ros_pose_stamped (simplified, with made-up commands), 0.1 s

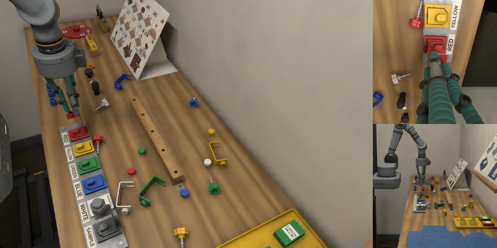R 324 174 134, 2 4 -100, -70 -71 -4, 20. Base. Camera 318 -529 672, 36 63 -69, 89 -46 4
pose: {position: {x: 0.3245, y: 0.1743, z: 0.1337}, orientation: {x: -0.924, y: 0.381, z: 0.000, w: 0.020}}
gripper: {position: 0.0203}
base: {forward: 0.0000, left: 0.0000, turn_left: 0.000}

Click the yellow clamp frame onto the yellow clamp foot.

pose: {position: {x: 0.3551, y: 0.1513, z: 0.1348}, orientation: {x: -0.820, y: 0.571, z: 0.014, w: 0.044}}
gripper: {position: 0.0183}
base: {forward: -0.0001, left: 0.0000, turn_left: 0.000}
